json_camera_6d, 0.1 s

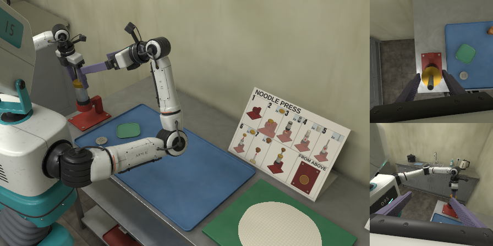R -296 -205 1266, -83 9 55, 45 -46 76, 128. L -479 -182 1687, 10 71 69, 78 37 -50, 71. Base. Camera 1880, 0 -80 -60
{"right": {"position": [-0.296, -0.205, 1.266], "rotation": [-0.321, -0.882, -0.345, 0.450, -0.463, 0.764], "gripper": 0.128}, "left": {"position": [-0.479, -0.182, 1.687], "rotation": [0.616, -0.592, 0.519, 0.781, 0.372, -0.502], "gripper": 0.071}, "base": [0.000, 0.000, 0.000]}

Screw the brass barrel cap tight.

{"right": {"position": [-0.296, -0.205, 1.266], "rotation": [-0.321, -0.882, -0.346, 0.449, -0.463, 0.764], "gripper": 0.128}, "left": {"position": [-0.479, -0.182, 1.687], "rotation": [0.615, -0.503, 0.607, 0.788, 0.371, -0.491], "gripper": 0.071}, "base": [0.000, 0.000, 0.000]}
